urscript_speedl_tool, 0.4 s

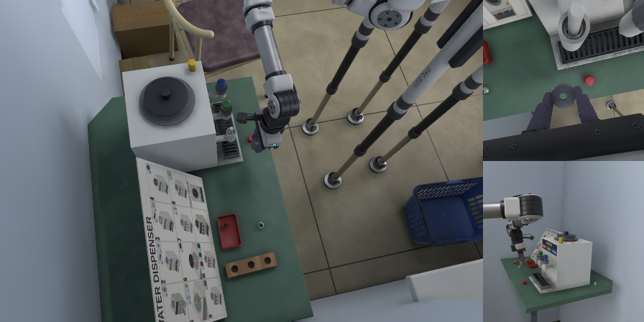R 97 1002 435, -20 98 -4, -20 0 98, 36. Base. Camera 1121, 5 94 35, 100 -5 0

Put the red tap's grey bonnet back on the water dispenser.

speedl(in_tool([0.095, 0.037, -0.194, 0.00, 0.00, 0.00]), a=5)
rq_move(195)
set_base([0.000, 0.000, 0.000])
